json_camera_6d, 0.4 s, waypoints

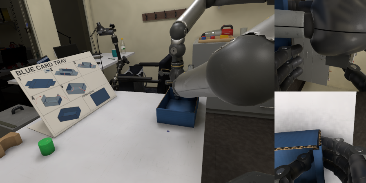R 208 20 869, 10 92 38, 39 -38 84, 7, tips 0 -14 144, 23 11 145, 0 11 145, -23 11 145. L 261 -61 812, 41 -18 89, 0 -98 -20, 66, tips 0 45 145, 23 -39 146, 0 -39 147, -23 -39 147. Base. Camera 1127, -9 -92 -37
{"right": {"position": [0.208, 0.020, 0.869], "rotation": [-0.916, -0.065, 0.396, 0.389, -0.383, 0.838], "gripper": 0.007, "thumb": [0.000, -0.014, 0.144], "index": [0.023, 0.011, 0.145], "middle": [0.000, 0.011, 0.145], "ring": [-0.023, 0.011, 0.145]}, "left": {"position": [0.261, -0.061, 0.812], "rotation": [-0.911, -0.081, 0.405, -0.001, -0.980, -0.197], "gripper": 0.066, "thumb": [0.000, 0.045, 0.145], "index": [0.023, -0.039, 0.146], "middle": [0.000, -0.039, 0.147], "ring": [-0.023, -0.039, 0.147]}, "base": [0.000, 0.000, 0.000]}

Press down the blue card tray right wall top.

{"right": {"position": [0.207, 0.020, 0.869], "rotation": [-0.916, -0.064, 0.396, 0.389, -0.383, 0.838], "gripper": 0.004, "thumb": [0.000, -0.012, 0.143], "index": [0.023, 0.010, 0.144], "middle": [0.000, 0.010, 0.144], "ring": [-0.023, 0.010, 0.144]}, "left": {"position": [0.262, -0.050, 0.815], "rotation": [-0.911, -0.072, 0.405, -0.005, -0.983, -0.185], "gripper": 0.086, "thumb": [0.000, 0.045, 0.145], "index": [0.023, -0.059, 0.146], "middle": [0.000, -0.059, 0.145], "ring": [-0.023, -0.059, 0.145]}, "base": [0.000, 0.000, 0.000]}
